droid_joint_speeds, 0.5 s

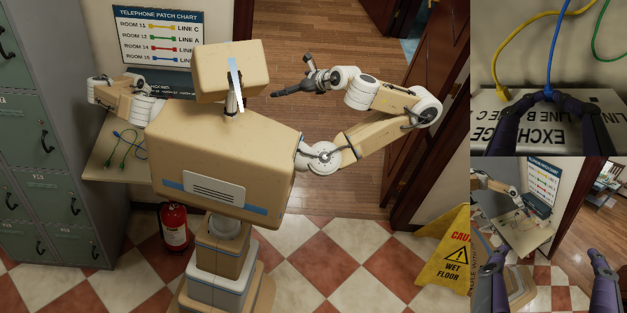R joints 127 49 -38 144 -78 33 -116, 249 -124 587, 48 64 -60, 84 -53 12, 126, tips 0 -74 146, 0 74 147. L joints 54 64 -79 78 -44 -16 20, 441 507 69, 37 4 -93, -25 97 -5, 8, tips 0 12 145, 0 -12 146. Torso joints 710. Base. Camera -798 -248 1383, 64 18 -74, 32 -95 4

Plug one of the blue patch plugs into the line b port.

[0.00, 0.00, 0.00, 0.00, 0.00, 0.00, 0.00, 0.00, 0.000, 0.000, 0.000, 0.000, 0.000, 0.000, 0.00, 0.00, 0.00, 0.00, 0.00, 0.00, 0.00, 0.86, 0.000, 0.060, 0.028, 0.000, -0.085, 0.047, 0.000, 0.000, 0.000, 0.000]
